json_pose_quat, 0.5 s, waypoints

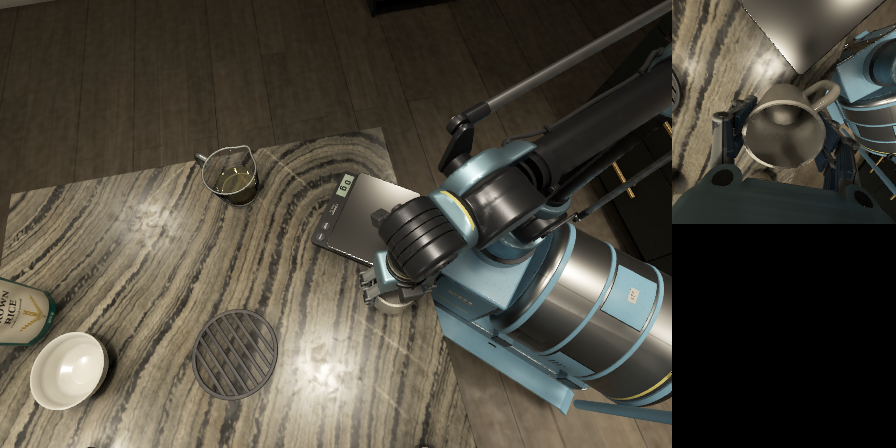R 454 435 151, -1 2 -100, -72 -70 0, 82. Camera 453 600 811, 22 -29 -93, -83 -55 -2
{"arm": {"position": [0.454, 0.435, 0.151], "rotation": [0.005, -0.922, 0.388, 0.008], "gripper": 0.082}}

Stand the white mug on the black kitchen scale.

{"arm": {"position": [0.548, 0.321, 0.149], "rotation": [0.004, -0.921, 0.388, 0.003], "gripper": 0.072}}
